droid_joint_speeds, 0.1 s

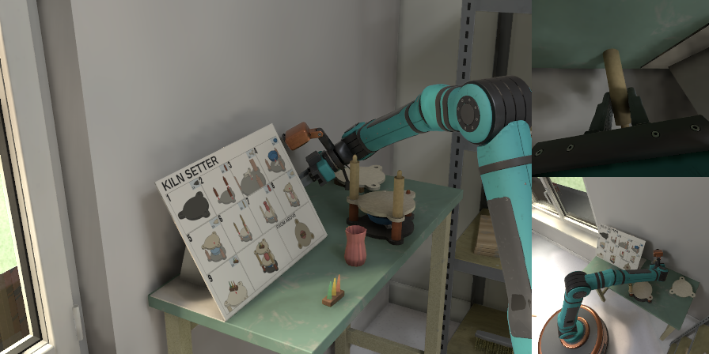R joints 0 22 96 65 61 -106, 894 178 68, 26 79 -55, -95 32 1, 23. Camera -683 848 789, 87 -33 -37, -37 -93 -3

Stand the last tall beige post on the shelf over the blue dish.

[0.00, 0.00, 0.00, 0.00, 0.00, 0.00, 1.00]
